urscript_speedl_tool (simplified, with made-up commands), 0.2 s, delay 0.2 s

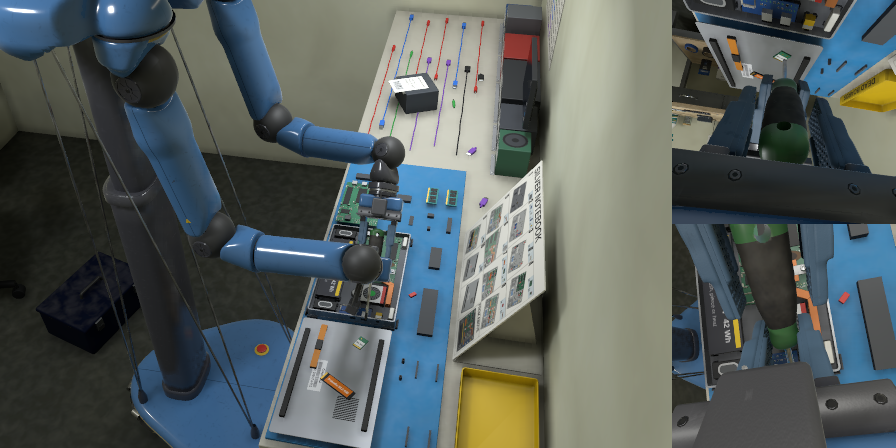R 69 1118 1081, 13 75 65, 98 0 -20, 27. L 75 1089 1113, -15 70 -70, 98 0 -21, 50. Base. Camera 1259, -1 67 74, 100 1 0

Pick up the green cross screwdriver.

right: speedl(in_tool([0.000, 0.000, 0.000, 0.00, 0.00, 0.00]), a=5)
right: rq_move(206)
left: speedl(in_tool([0.002, -0.001, 0.003, 0.00, 0.00, 0.00]), a=5)
left: rq_move(119)
set_base([0.000, 0.000, 0.00])
